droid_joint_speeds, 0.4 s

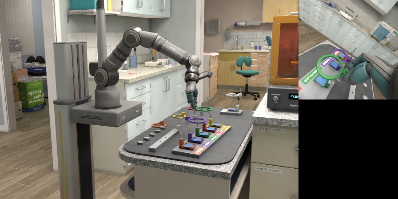R joints 10 34 22 89 -56 71 134, 547 -59 162, 21 -4 -98, -11 -99 2, 2, tips 13 28 104, 13 50 105, 6 37 53. Torso joints 547. Base. Camera 957 -1467 481, -40 90 -19, 91 41 -1

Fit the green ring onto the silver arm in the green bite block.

[-0.01, 0.05, -0.02, 0.02, -0.03, -0.05, 0.05, 1.00, 0.000, 0.000, 0.000, 0.000, 0.000, 0.000, 0.000, 0.000, 0.000, 0.000, 0.000, 0.000, 0.000]
